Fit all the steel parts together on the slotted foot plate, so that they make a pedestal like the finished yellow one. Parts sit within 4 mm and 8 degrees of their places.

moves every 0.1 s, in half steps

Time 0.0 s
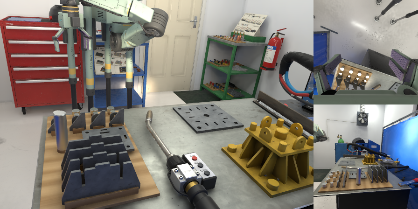C524 R413553499500600500572500569120e498520511

hold
B504500497
B513501489
B526503477
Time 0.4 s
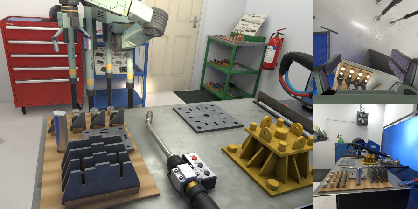C524 R413553498500600500573500568120e498520508

B539504466
B550505457
B559505450
B564505445
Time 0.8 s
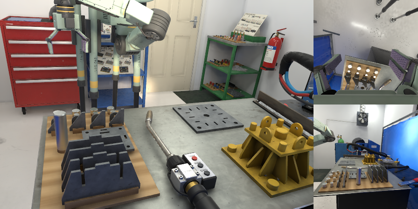C524 R412553484500600500581500558120e498520487

B567504442
B566504443
B562504447
B557504450
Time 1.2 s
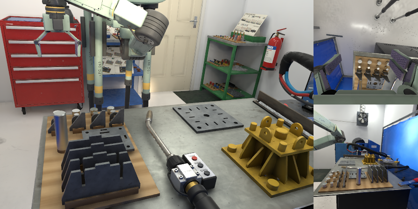C524 R409553467500600500590500544120e494520456

B548504458
B537504467
B524503479
B511501491
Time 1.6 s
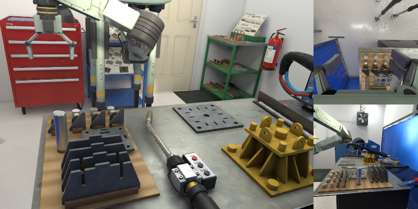C524 R407553458500600500593500536120e490520438

hold
hold
hold
hold
hold
